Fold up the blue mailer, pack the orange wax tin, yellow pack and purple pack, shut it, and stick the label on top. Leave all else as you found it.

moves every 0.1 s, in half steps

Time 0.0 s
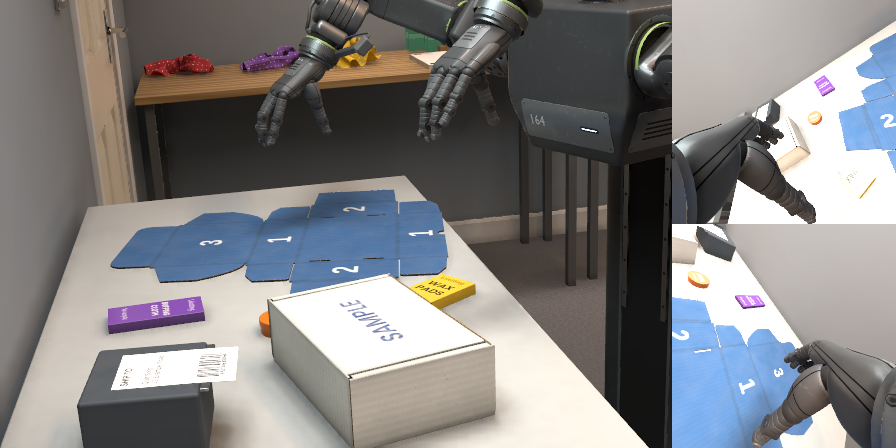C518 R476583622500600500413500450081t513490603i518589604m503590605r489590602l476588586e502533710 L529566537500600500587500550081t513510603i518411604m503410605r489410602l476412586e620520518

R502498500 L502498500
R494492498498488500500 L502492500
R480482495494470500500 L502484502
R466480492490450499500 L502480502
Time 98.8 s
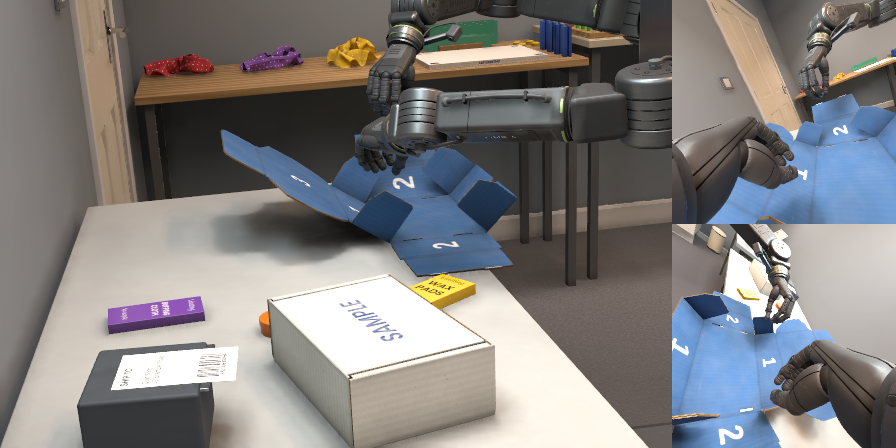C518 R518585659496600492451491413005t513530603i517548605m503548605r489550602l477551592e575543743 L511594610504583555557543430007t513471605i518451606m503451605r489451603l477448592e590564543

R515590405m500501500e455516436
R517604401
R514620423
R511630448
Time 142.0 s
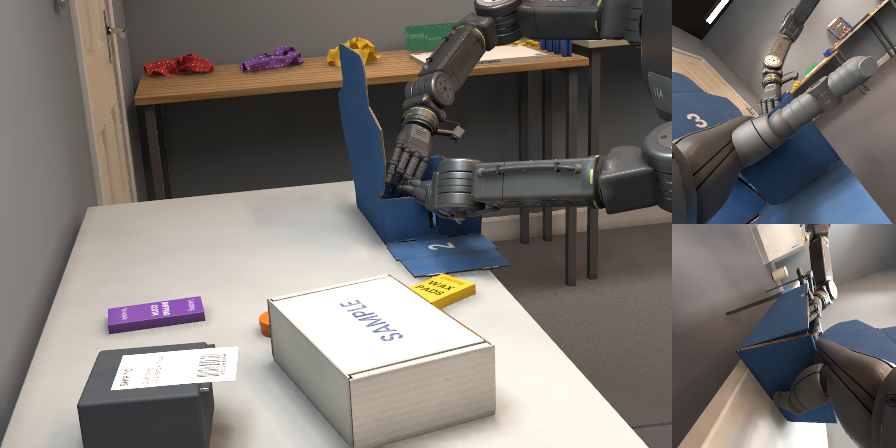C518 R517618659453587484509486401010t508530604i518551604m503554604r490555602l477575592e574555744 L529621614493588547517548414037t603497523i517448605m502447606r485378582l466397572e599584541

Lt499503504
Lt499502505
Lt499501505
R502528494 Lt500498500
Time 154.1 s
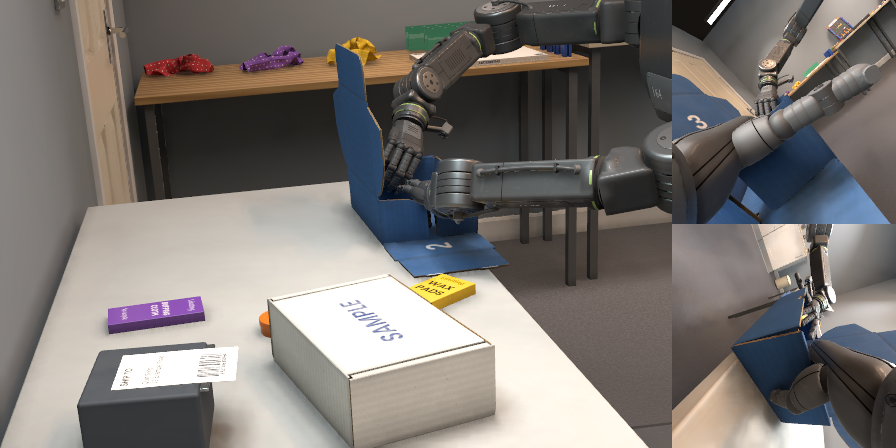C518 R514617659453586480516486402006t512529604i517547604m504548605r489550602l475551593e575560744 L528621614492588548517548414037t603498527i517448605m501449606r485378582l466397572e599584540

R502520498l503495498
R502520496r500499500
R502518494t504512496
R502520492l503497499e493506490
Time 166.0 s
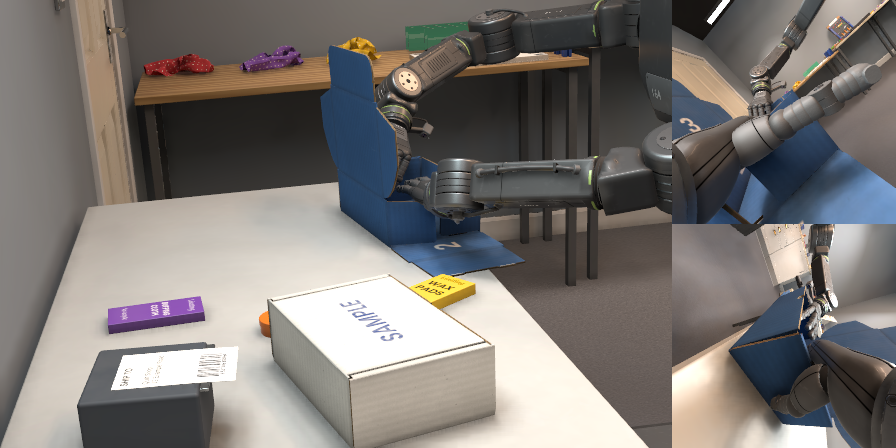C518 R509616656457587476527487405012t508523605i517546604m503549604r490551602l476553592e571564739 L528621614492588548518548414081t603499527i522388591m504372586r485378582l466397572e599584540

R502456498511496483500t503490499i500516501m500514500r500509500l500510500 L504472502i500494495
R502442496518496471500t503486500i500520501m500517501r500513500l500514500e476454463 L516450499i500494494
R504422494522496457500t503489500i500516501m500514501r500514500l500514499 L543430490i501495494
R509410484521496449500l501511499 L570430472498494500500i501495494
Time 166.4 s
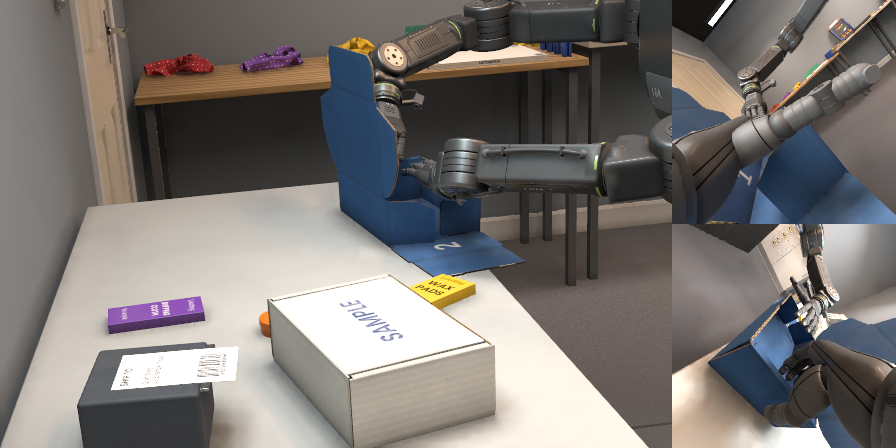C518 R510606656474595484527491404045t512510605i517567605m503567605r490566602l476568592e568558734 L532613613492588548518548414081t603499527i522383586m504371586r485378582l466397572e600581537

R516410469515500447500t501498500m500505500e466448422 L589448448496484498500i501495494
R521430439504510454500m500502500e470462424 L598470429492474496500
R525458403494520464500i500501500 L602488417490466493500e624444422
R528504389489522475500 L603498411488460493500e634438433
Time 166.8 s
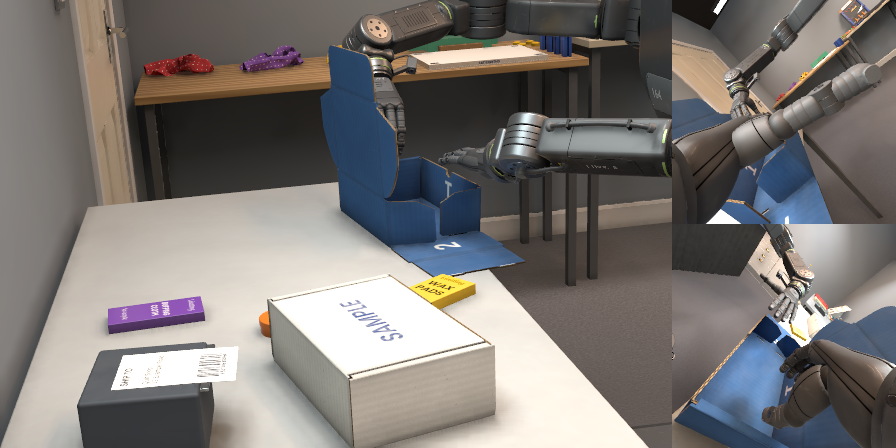C518 R514596645499599487519487403048t512509605i517569605m503570605r490570602l477572591e563550723 L547608601487590542532544416081t603499527i523379581m504371586r485378582l466397572e617573524

R527554399489518487500 L603504407486458491500
R522592429 L603506407486458491500
R514606457 L603506409486458491500
R509596480498502500500 L603504409486458493500
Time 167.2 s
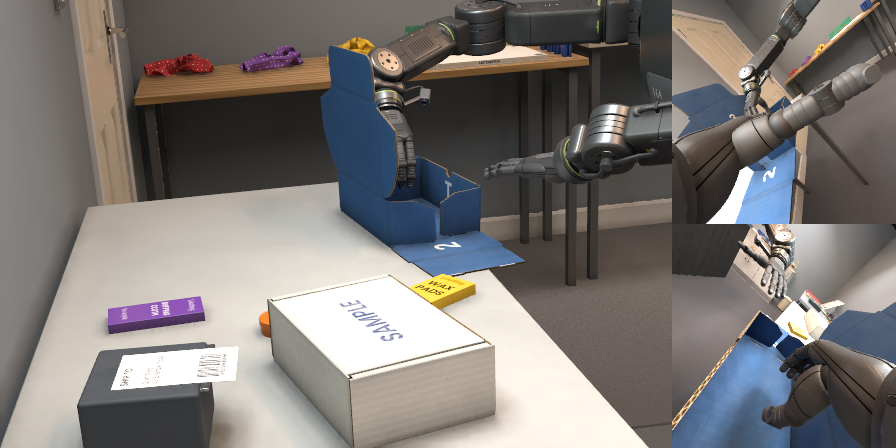C518 R517609633502599483513483402048t512509605i517570605m503570605r490570602l477572591e561557716 L563609585481593531553536423081t603499527i523379581m504371586r485378582l466397572e641562516

R504574494 L603504409486458493500
R504552500 L595512413486460493500
R502538502 L582530418488466493500
R502530502 L558558427490476493500
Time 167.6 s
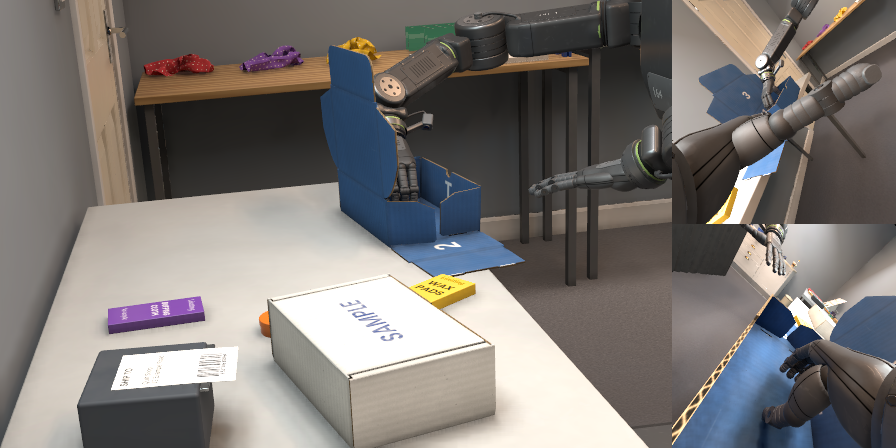C518 R517618632502599483512483402048t512509605i517570605m503570605r490570602l477572591e561563714 L578612571479596520570529435081t603499527i523379581m504371586r485378582l466397572e664551518

R500526502 L529588437494486496500
R500522502 L508590452
L499564472
R500522500
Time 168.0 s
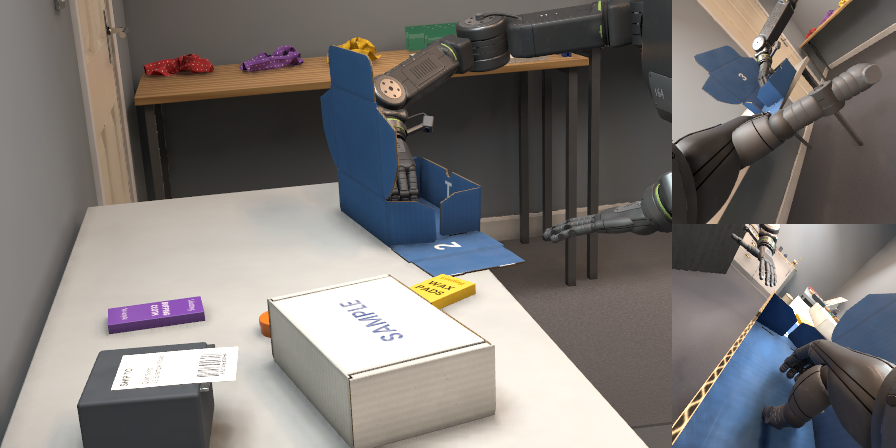C518 R517619632502599484512484402048t513509604i517570605m503570605r490570602l477572591e561564713 L581624563479596518573528437081t603499527i523379581m504371586r485378582l466397572e666552518

hold
Rt499499501
hold
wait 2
R502522502
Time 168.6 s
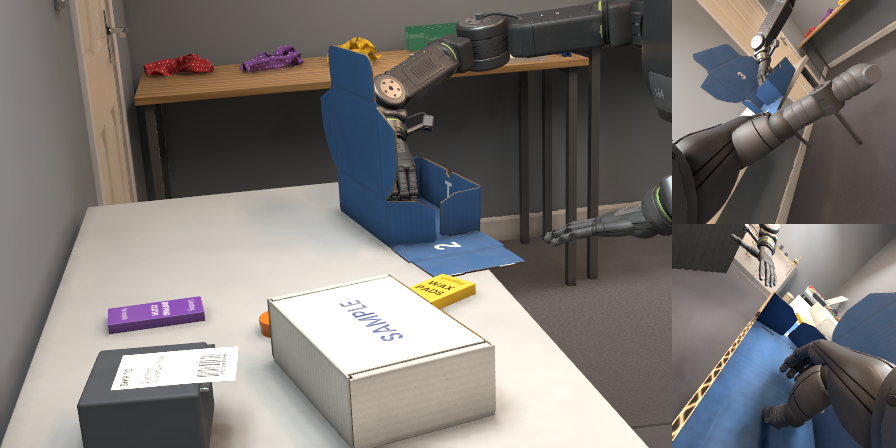C518 R517619632502599485512485402048t513509604i517570605m503570605r490570602l477572591e561564713 L581625563479596517573527437081t603499527i523379581m504371586r485378582l466397572e666553518

L498498504
hold
hold
Rt499498501
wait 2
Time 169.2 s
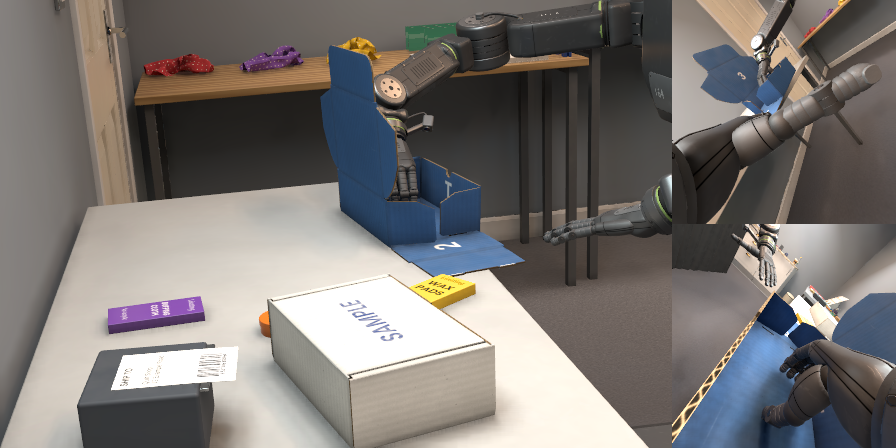C518 R517619632502599485512485402048t513510605i517570605m503570605r490570602l477572591e561564713 L581625563479596517573527437081t603499527i523379581m504371586r485378582l466397572e665553518

R502504502e502500506
R500490502t499497500e498492502
R492482500494496500500t499497500
R486478499496494500500
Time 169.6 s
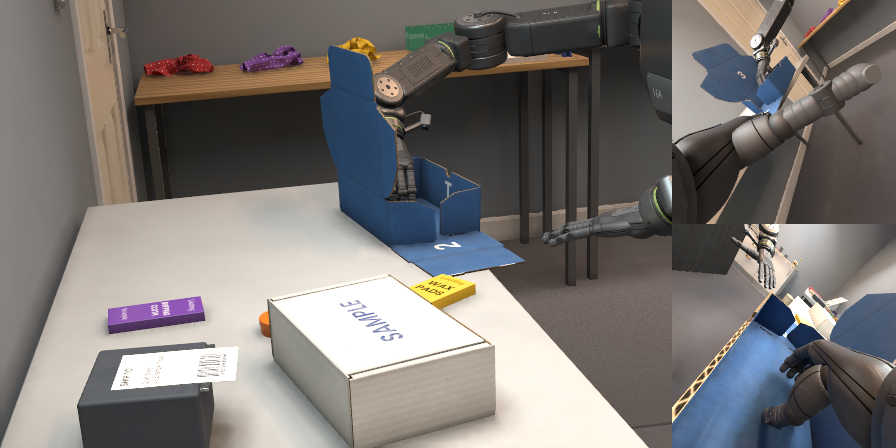C518 R516618632502599484513484402050t512507605i517570605m503570605r490570602l477572591e561562713 L580625563480596518573527437081t603499527i523379581m504371586r485378582l466397572e666553518

R490488499t500500499
R496504500t501501500
R500518502
R500522502
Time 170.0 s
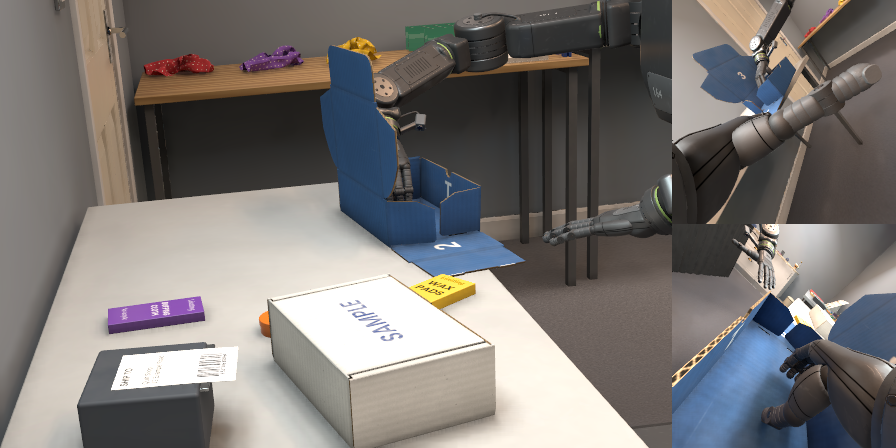C518 R515618632503599483515483403049t513508605i517570605m503570605r490570602l477572591e560563711 L580625563479596517573527437081t603499527i523379581m504371586r485378582l466397572e666552518

R502522502t500501500
R502522502
R504524502
L500500500
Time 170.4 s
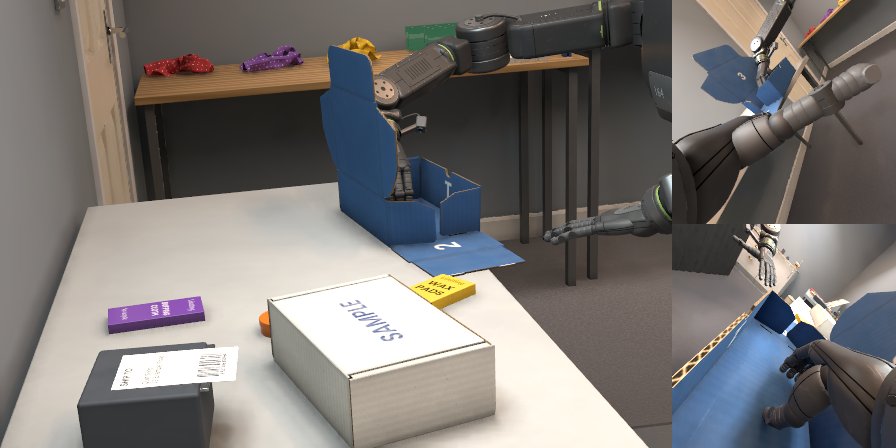C518 R515619632502599484515484402048t512509604i517570605m503570605r490570602l477572591e560564710 L581624564479596517573527437081t603499527i523379581m504371586r485378582l466397572e665552518

hold
hold
hold
R502522500 L496526502500498500500
L494552504500496500500
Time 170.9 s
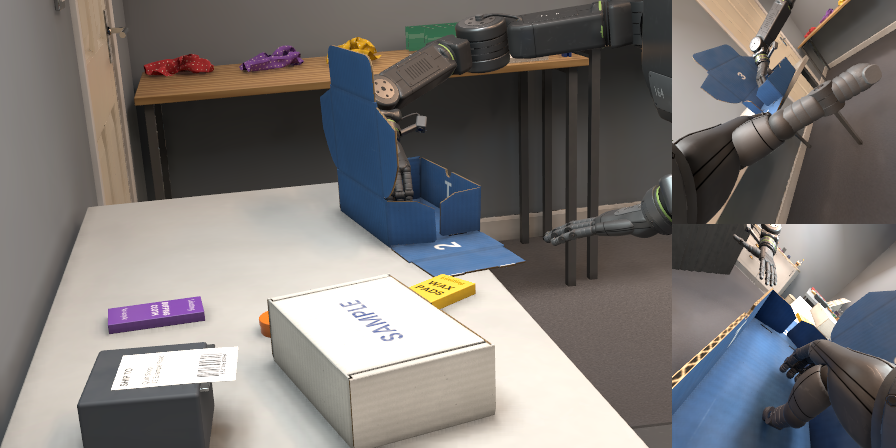C518 R515619632502599485515485402048t512509604i517570605m503570605r490570602l477572591e560564710 L581625563479596517573527437081t603499527i523379581m504371586r485378582l466397572e665553518

Rt501500501 L488570503500494500500
L482568501
Rt501500501 L476556501
L470544502
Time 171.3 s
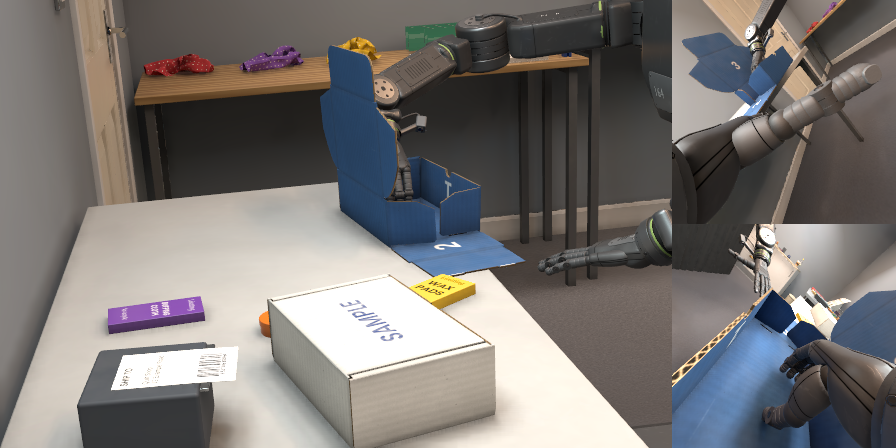C518 R515619632502599485515485402048t512509604i517570605m503570605r490570602l477572591e560564710 L579635564479596517575528439081t603499527i523379581m504371586r485378582l466397572e658558517

L464528506
L460514508500500500500
L457504510
L459500510
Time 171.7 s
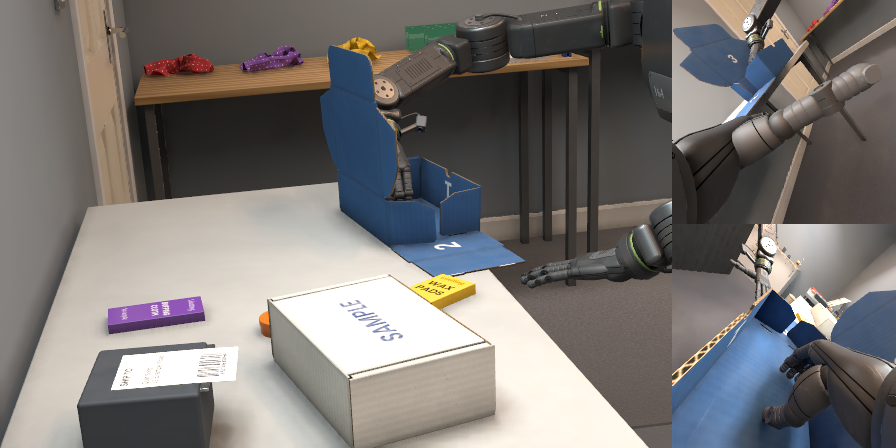C518 R515619632502599485515485402048t513509604i517570605m503570605r490570602l477572591e560564710 L572640565479596517575528439081t603499527i523379581m504371586r485378582l466397572e651561516

L472500507
L484500503
hold
hold
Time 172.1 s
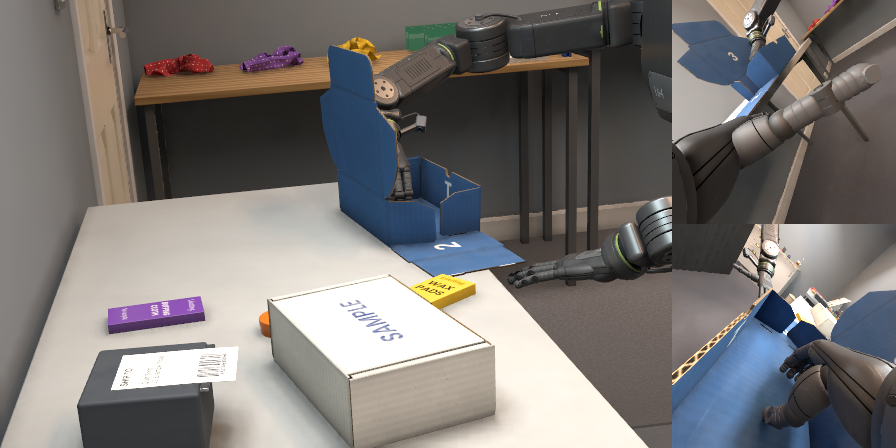C518 R515619632502599485515485402048t513509604i517570605m503570605r490570602l477572591e560564710 L568640565479596517575528439081t603499527i523379581m504371586r485378582l466397572e648562516

hold
L496472500500502500500
Rt501499501 L492446500500504500500
L488422501500508500500
L486416503502510500500
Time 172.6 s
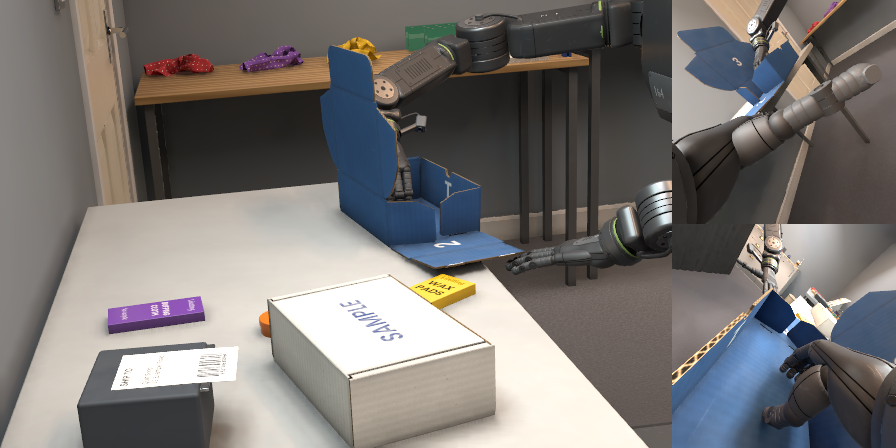C518 R515619632502599485515485402049t513509605i517570605m503570605r490570602l477572591e560564710 L568635565479596518574528438081t603499527i523379581m504371586r485378582l466397572e651560516

L484416507502514502500
L481418511502514502500m500499499
L477420519502516502500m500498498
Rt501500500 L473422527502518500500m500497497
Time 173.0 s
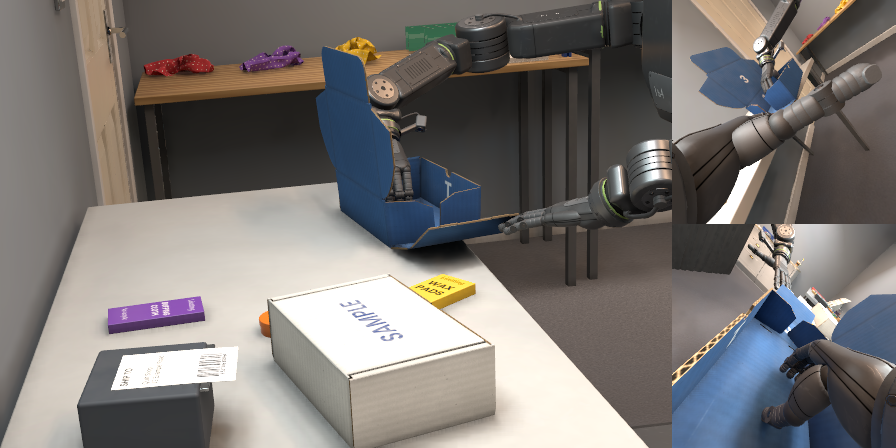C518 R515619632502599485515485402049t513509605i517570605m503570605r490570602l477572591e560564710 L565619566479596520568529433081t603499527i523379581m504373588r485378582l466397572e652558516

L468426534502518500500m500496495
L464430540502520500500i500497497m500493492
L460438544502520502500i499495493m501491488
L455444550504522502500i498496493m502491487
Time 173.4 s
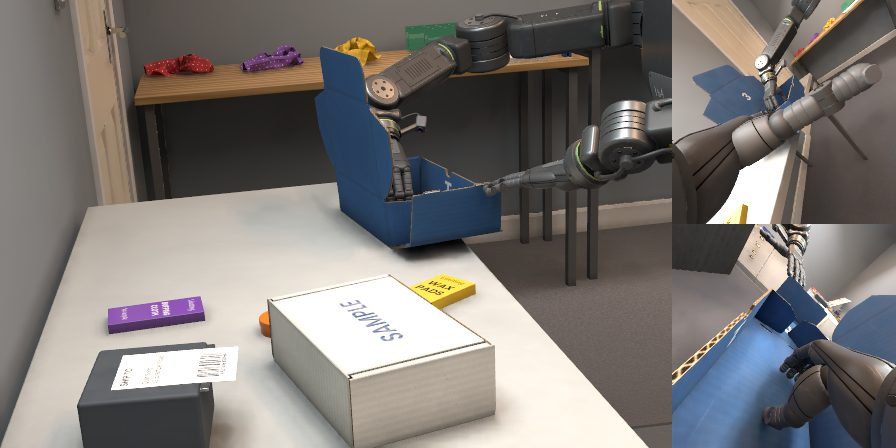C518 R515619632502599485515485402049t513509604i517570605m503570605r490570602l477572591e560564710 L560609571482596523561529427081t603499527i523378580m503371586r485378582l466397572e646559516

L451456554502520502500i499501501m502495493
L449464557502520502500i500504505m500503504e419498510
L447472561502518502500m499506509e415494514
L447476563502518502500m499506508
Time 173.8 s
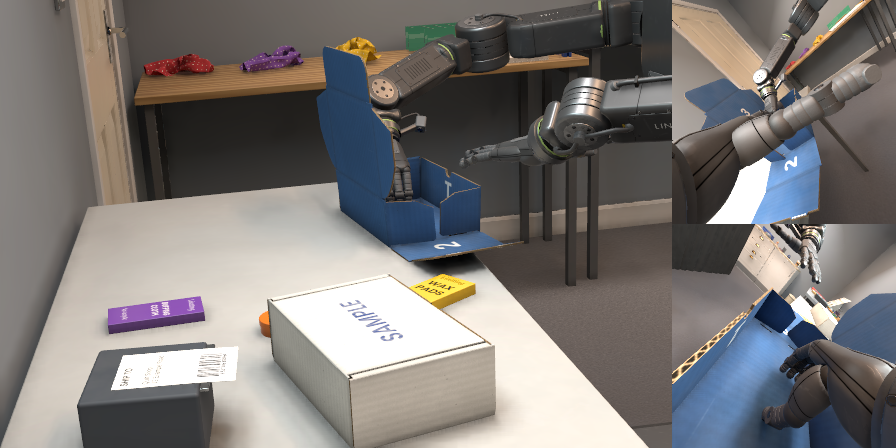C518 R515619632502599485515485402048t513509604i517570605m503570605r490570602l477572591e560564710 L551601581484595526551531420081t603499527i522378580m504367581r485378582l466397572e633559517

L445488563500518500500
Rt501500501 L445498559500516500500m500502502
L460504542500512500500
L477504525
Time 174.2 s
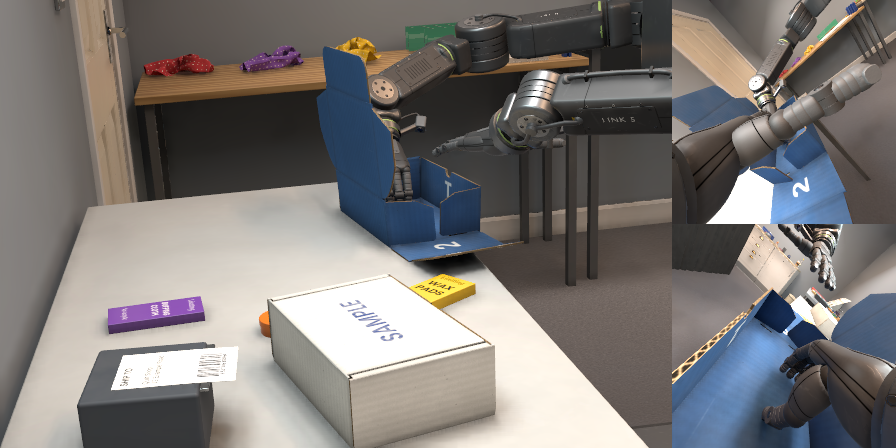C518 R515619632502599485515485402048t513509604i517570605m503570605r490570602l477572591e560564710 L542600591487595528543531415081t603499527i523379581m504371585r485378582l466397572e620559521

hold
L498500502
hold
hold
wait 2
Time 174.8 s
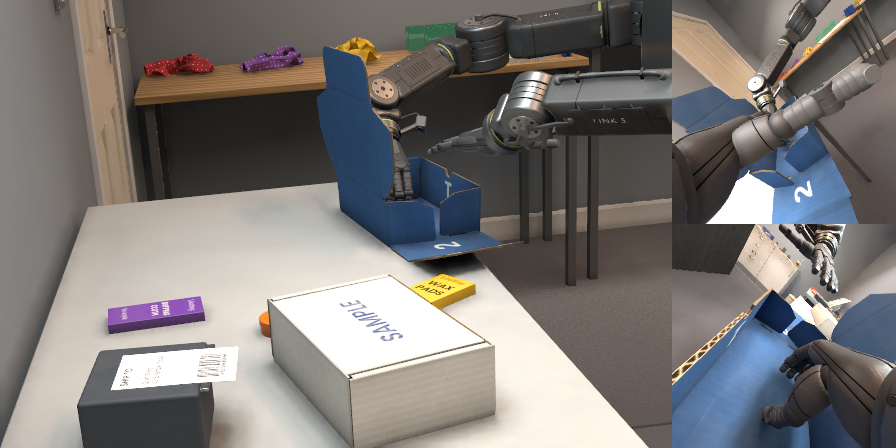C518 R515619632502599485515485402048t513509604i517570605m503570605r490570602l477572591e560564710 L542600592487595528542531415081t603499527i523379581m504371585r485378582l466397572e618559522

Rt500499501 L500502500
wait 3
L496496508498500500500t497505514i498513513m500518514r503519515l504506507
L489492513496502498500t484512541i495546525m500548520r504540521l511521517
L487488519494502498500t462512560i495548523m500548517r504541518l510523517
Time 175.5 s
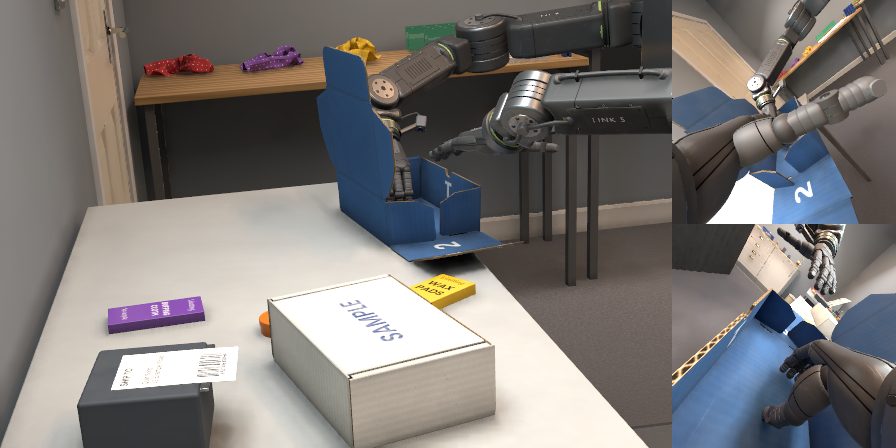C518 R515619632502599485515485402048t513509605i517570605m503570605r490570602l477572591e560564710 L541600592487595527542530414081t600503541i521392593m504389599r488395595l470403579e618559522

L485488521494502498500t438504560i497537512
L485488523494502498500t423492540i499511501m500513500r501514501
L485486523494502498500i500504500m500509500r500511500l501507503
L485486523494502498500t468488506i500503500m500505500r500504500l501508502
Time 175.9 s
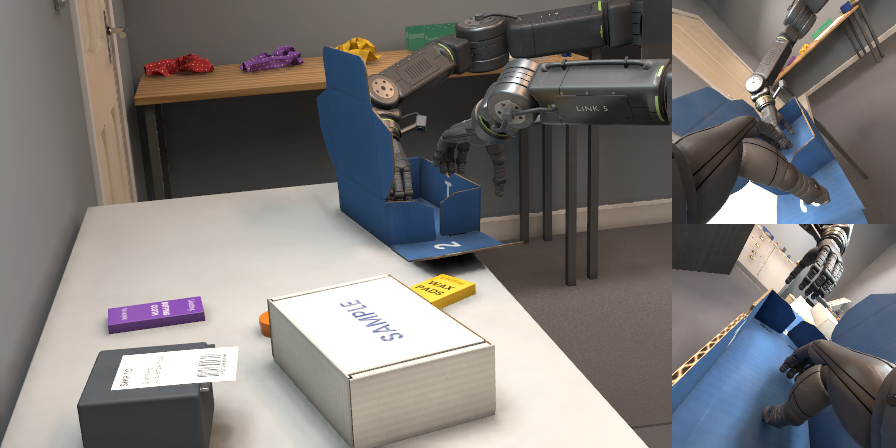C518 R515619632502599485515485402048t513509605i517570605m503570605r490570602l477572591e560564710 L539597596489596524541527413065t523503604i518427605m504423605r490425602l476422590e613557524

Rt501499500 L485486521494502498500t490489500m500505500r500505500
L485486521494502498500t498498500m500501500
Rt501498500 L485488521494502498500t500485500i500509499m500506499
L487488521494502498500t500498500i501500500m500503500
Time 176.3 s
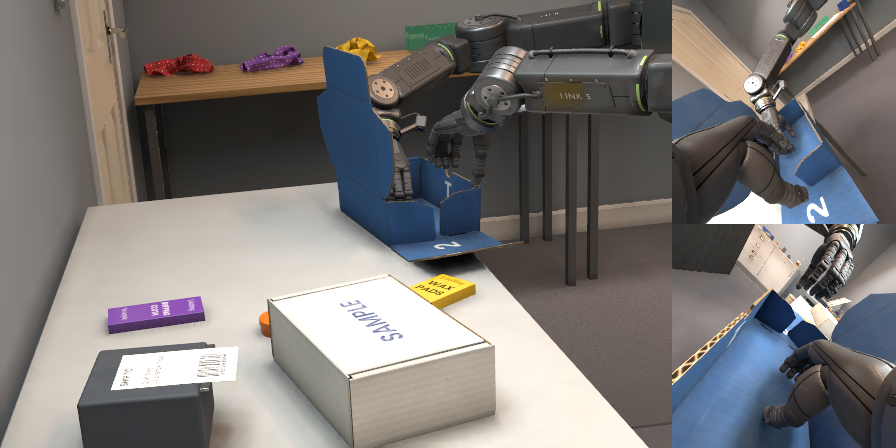C518 R515619632502599485515485402048t513509604i517570605m503570605r490570602l477572591e560564710 L537595599490597521540523412052t513494605i518432605m504428605r490430602l477429592e609556527

L485488521494502498500t500490500i500503500
L483496525492504496500t500502499i500495500
L480506529488506495500t500502500
L478516533484506493500i500497500e450484537
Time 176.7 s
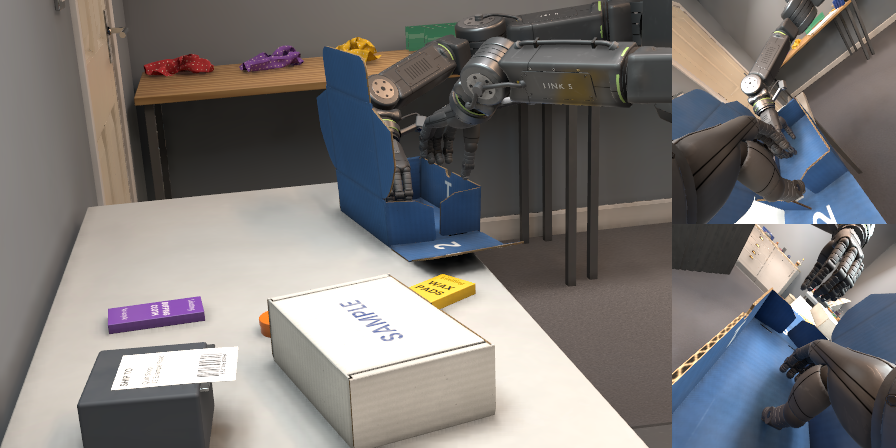C518 R515619632502599485515485402049t513509604i517570605m503570605r490570602l477572591e560564710 L535594602492598518539519410044t513488604i518432605m504430605r490430602l477429592e604554530

L476518533484506493500
L480522529482504493500
Rt500499501 L485524521482504493500
L489528517482504493500
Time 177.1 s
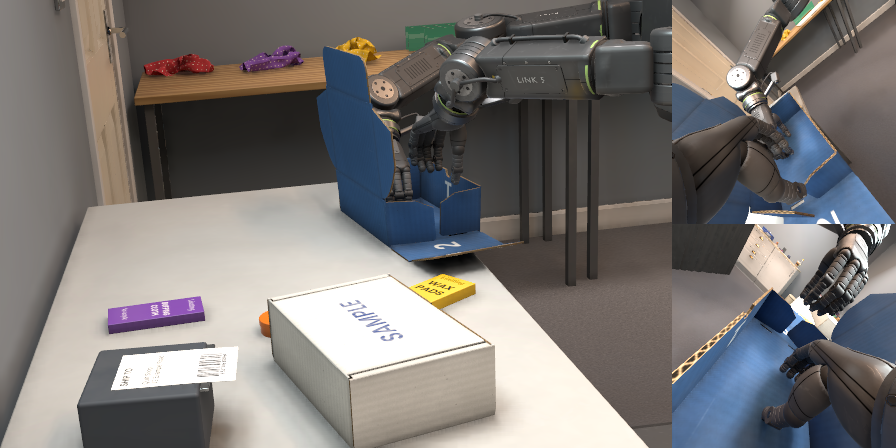C518 R515619632502599485515485402048t513509604i517570605m503570605r490570602l477572591e560564710 L531597607497600509537509408049t513491605i518430605m504430605r490430602l477429592e596552536

L491528514484504495500
L493534512488502495500
Rt500498500 L496538506492500498500
L498542504494500498500
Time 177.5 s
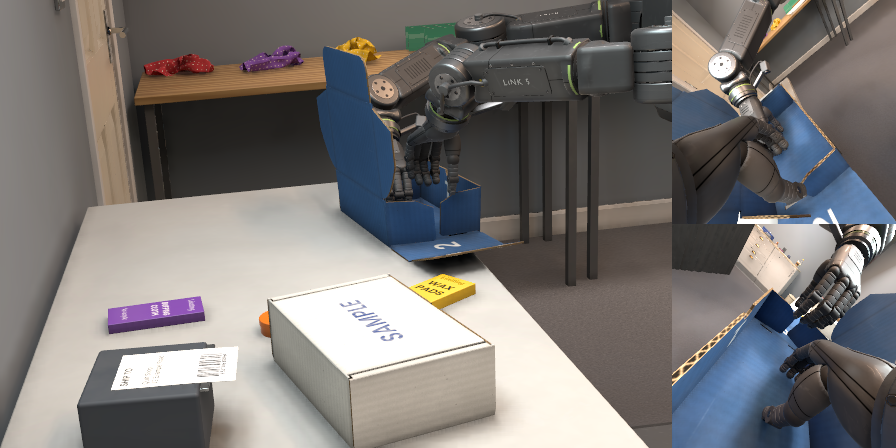C518 R515619632502599485515485402048t513509605i517570605m503570605r490570602l477572591e560564710 L530603609500600500536500407049t513491605i518430605m504430605r490430602l477429592e593552540

L500542502
L500542500496500498500
Rt500498501e502520500 L500540500496500500500e494508508
L500530500
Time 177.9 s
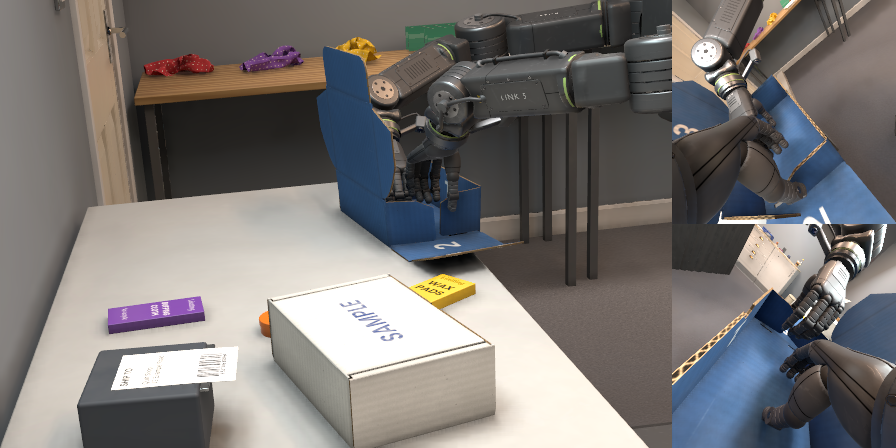C518 R515619632502599485515485402048t513509604i517570605m503570605r490570602l477572591e560564710 L530610609501600498536497407049t513491605i518430605m504430605r490430602l477429592e592555541

hold
hold
hold
hold
L502456492
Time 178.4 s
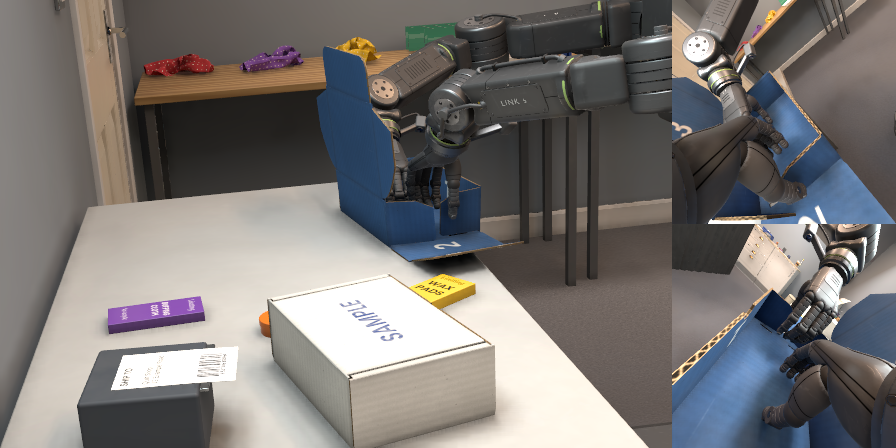C518 R515619632502599485515485402048t513509604i517570605m503570605r490570602l477572591e560564710 L530612609501600497535497407049t513491605i518430605m504430605r490430602l477429592e591555541

L505416478500498498500
L515406445498488498500
L524430413494476496500e559460451
L534466384492462494500
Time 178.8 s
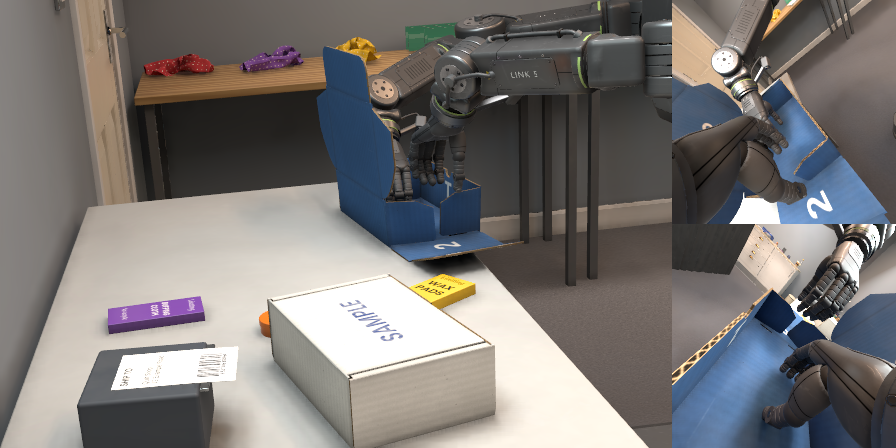C518 R515619632502599485515485402048t513509604i517570605m503570605r490570602l477572591e560564710 L532599601502600496541496409049t513491605i518430605m504430605r490430602l477429592e597549536

L537490370490454491500
L539506362488448491500
L537510368488448491500
L525510405490462493500
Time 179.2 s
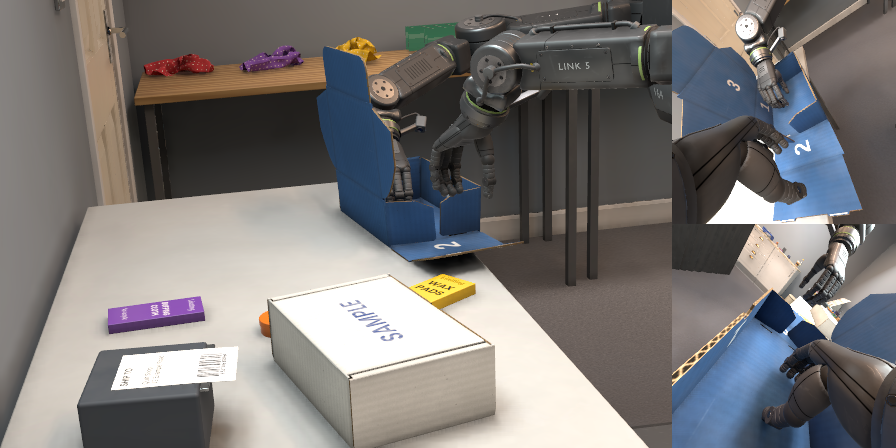C518 R515619632502599485515485402048t513509604i517570605m503570605r490570602l477572591e560564710 L539598579507599492564489424048t513491605i518430605m504430605r490430602l477429592e611548526

L513506449
hold
hold
hold
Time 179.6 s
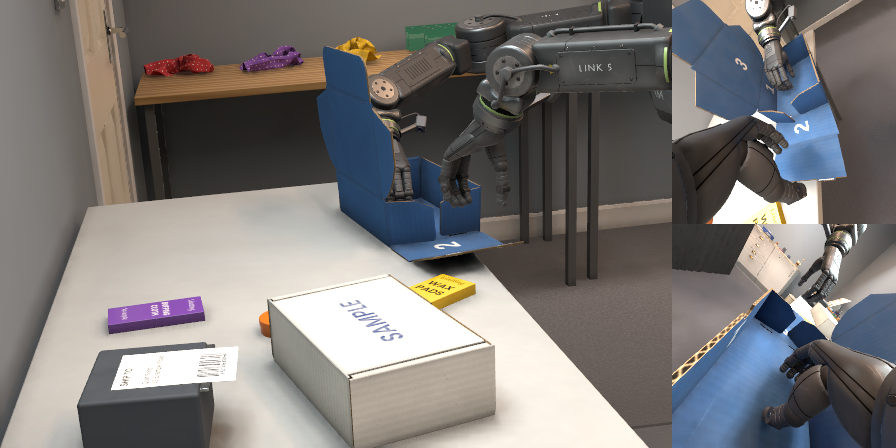C518 R515619632502599485515485402048t513509604i517570605m503570605r490570602l477572591e560564710 L540599573510599491570486430048t513491605i518430605m504430605r490430602l477429592e615549524

Lt508510500i500492500m500493500r500493500l501498500
Lt516520498i500494501m500482500r500487500l500488496
Rt500499501 Lt516524495i501483497r499483498l498486495
Lt516523491i502483496m500482498r498483497l497488495
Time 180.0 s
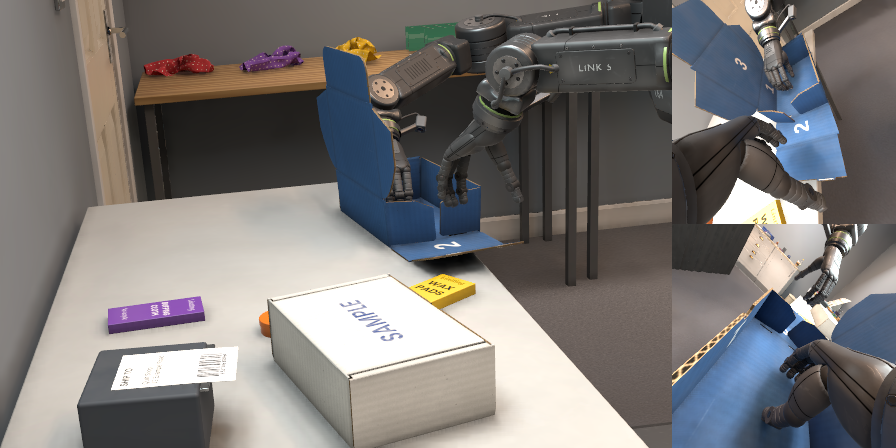C518 R515619632502599485515485402048t513509604i517570605m503570605r490570602l477572591e560564710 L540599573510599490570486430077t526508604i518422606m504416606r489418602l477419589e615549524

Lt516519488i502483495m500482496r498483495l496491495
Lt514513490i502483494m500482495r498483494l496492495
Lt515506491i502484492m500483493r498484492l496492495
Lt516502491i502485491m500483491r498484491l497492493
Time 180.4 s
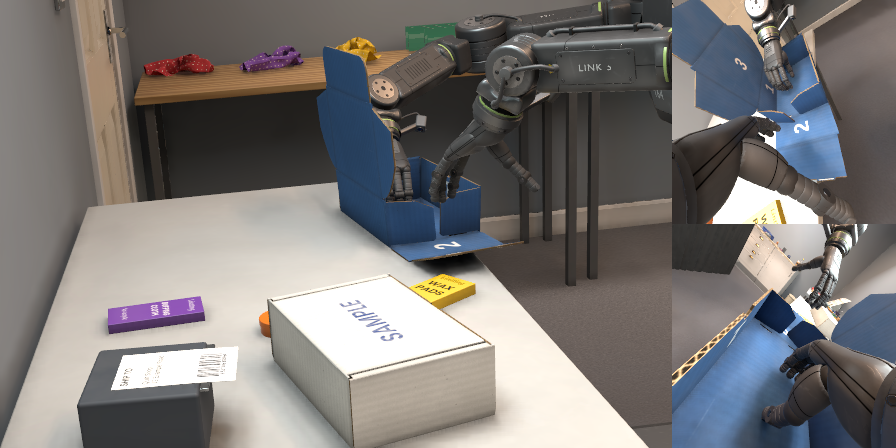C518 R515619632502599485515485402048t513509605i517570605m503570605r490570602l477572591e560564710 L540599573510599490570486430081t546525592i521397597m504393599r487395594l472407582e615549524

Lt516501491i501488491m500487492r499487491l498493494
Rt500498500 Lt513500493i501489490m500491495r499490493
Lt511499494i501489490m500494497r500493494l498496496
Lt513498492i501491491m500496498r500495496l498496496
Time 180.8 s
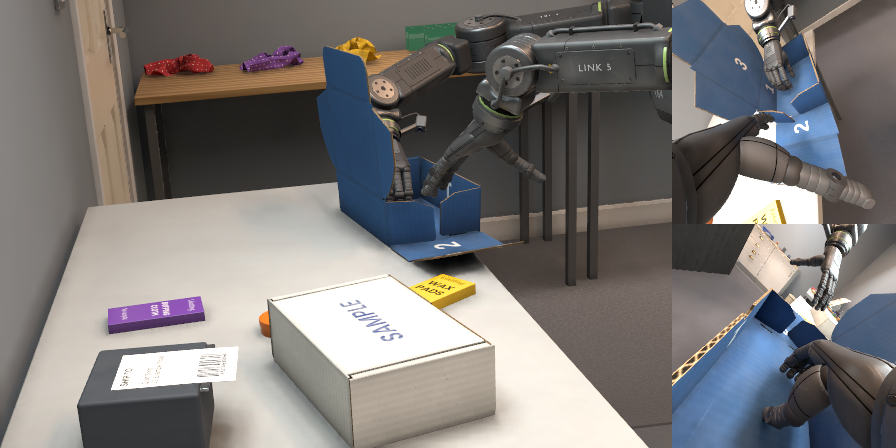C518 R515619632502599485515485402048t513509604i517570605m503570605r490570602l477572591e560564710 L540599573510599490570486430081t563522584i522383585m504380592r486382585l470403578e615549524

Lt514498489m500496498r500495496l498496495
Lt514499487m500495498l499496495
L498514504t513500484m500496497l499496495
L492540508t512498484m500495496e488504505
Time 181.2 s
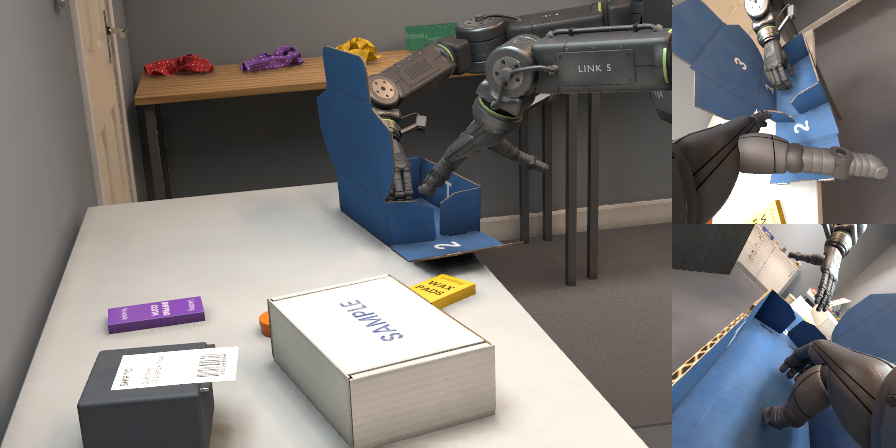C518 R515619632502599485515485402049t512509604i517570605m503570605r490570602l477572591e560564710 L540600573510599490570486430081t581517570i523379581m504375589r485378582l469399575e615549524

L487560513t511497484m500496496l498496495
L485566521t509496488l498496495
Rt501499500 L486554529500498500500t507496490
L490534540500496500500t507495489
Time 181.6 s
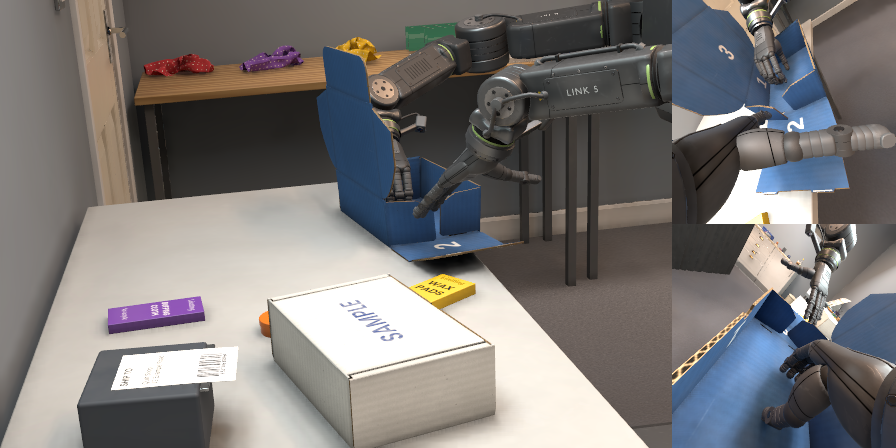C518 R515619632502599485515485402049t513509604i517570605m503570605r490570602l477572591e560564710 L538610576510599490570486430081t592512555i523379581m504371586r486378582l467396571e611551525

L494516548498494500500t507495485
L501504554496492498500t507494484
Rt500499501 L505498556496488496500t506493483
L505496556496482496500t504494482
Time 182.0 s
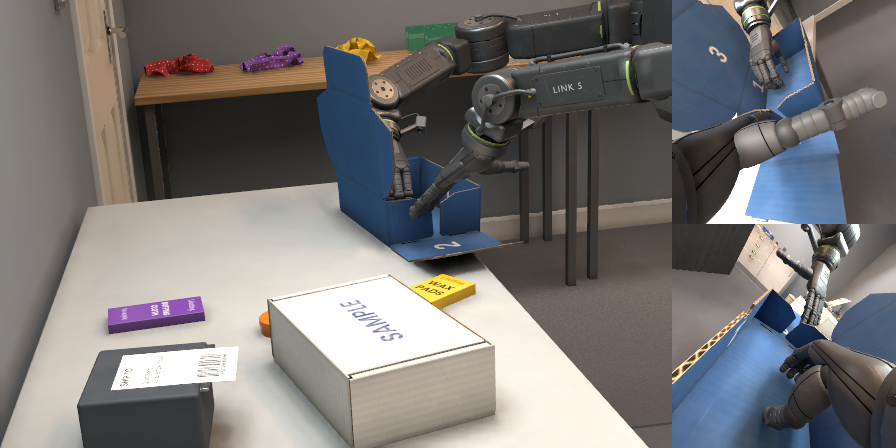C518 R515619632502599485515485402048t513509604i517570605m503570605r490570602l477572591e560564710 L538611583512599489573484434081t600501540i522379581m504371586r486378582l467395570e607550528

L503496556496476494500e467476526
L499494556496472496500l500501501e462478530
Rt500500501 L497494556496470494500e460478534
L493494554496466496500l501501501
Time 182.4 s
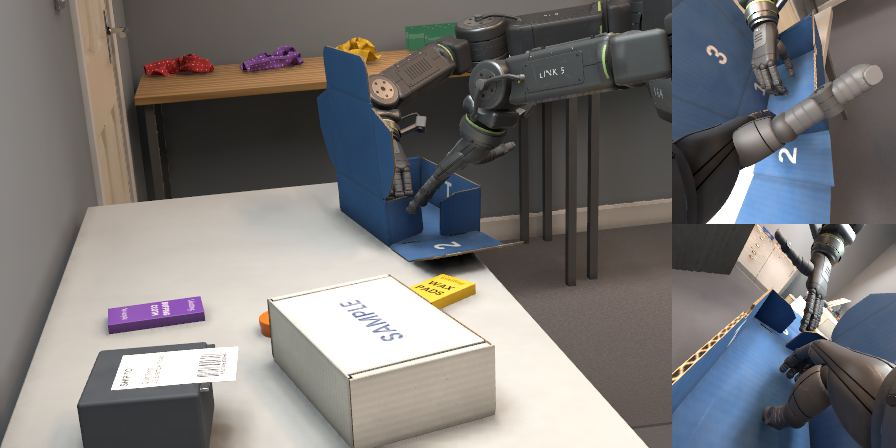C518 R515619632502599485515485402048t513509604i517570605m503570605r490570602l477572591e560564710 L538610594517598489583480447081t602499526i523379581m503372586r486378582l467396571e601547533

L491496554498464494500
L487498551498462496500m501499498
L485498549498462496500m501498498
L482498547498462496500m502498497
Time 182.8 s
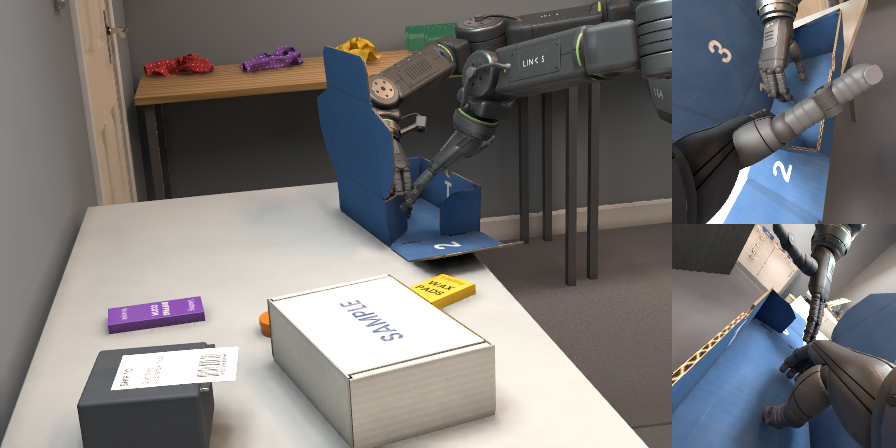C518 R515619632502599485515485402048t513509604i517570605m503570605r490570602l477572591e560564710 L537609602522597492591477467081t602499526i523379581m504371585r486378582l468396571e594544539

L480498545498462496500m502498498
L476498545498462496500
L472498541500464496500m500499499e461488552
L466500536500464498500m499500500
